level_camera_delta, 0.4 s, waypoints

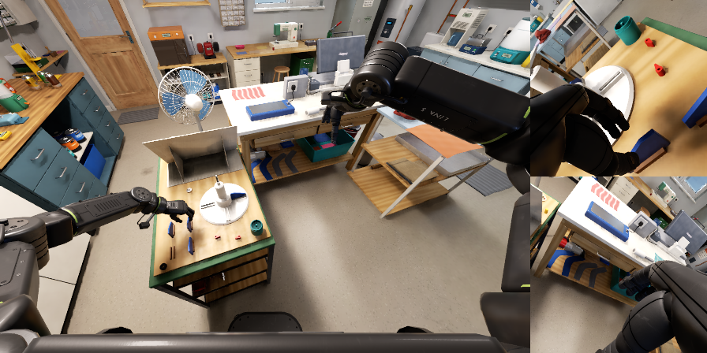R 182 288 431, 0 100 0, 0 0 100, 81, tips 13 -10 103, 18 89 104, 3 89 105, -11 90 102, -24 88 86. L -334 674 352, 0 100 0, -94 0 -33, 24, tips 13 -21 105, 20 -58 105, 6 -57 105, -9 -34 55, -18 -33 50. Base. Head 0 49. Camera 755, 0 75 66, 100 0 0

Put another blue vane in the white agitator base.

R500500500 L500531502500500500499t500499500i500500500m500500501r500500500l500500500 B500500500 E500500
